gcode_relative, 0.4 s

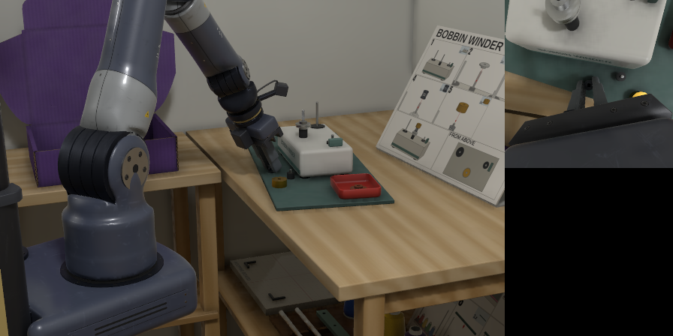R 517 130 826, 47 -1 -88, -3 -100 -1, 16. Base. Camera -562 -1095 1337, 61 73 -30, 76 -65 -2

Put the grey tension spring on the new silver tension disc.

G91 G1 X0.5 Y0.6 Z13.4 A0.0 B0.0 C0.0 S0.4
